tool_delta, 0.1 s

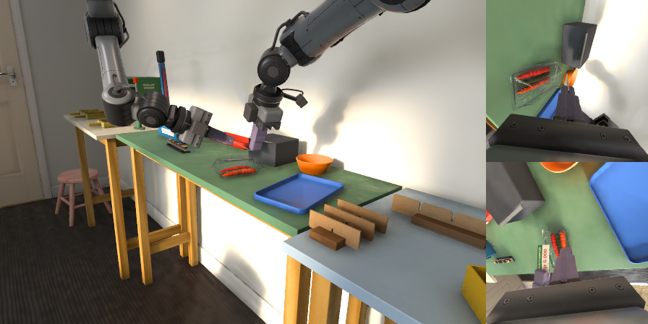R 35 181 786, -16 93 34, 39 38 -84, 0. L -38 177 830, 85 41 31, 37 -91 19, 0. Base. Camera 276, 0 28 96, 100 -1 0

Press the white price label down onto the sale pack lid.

R502487506500500500500 L493494495500497501501 B500500500
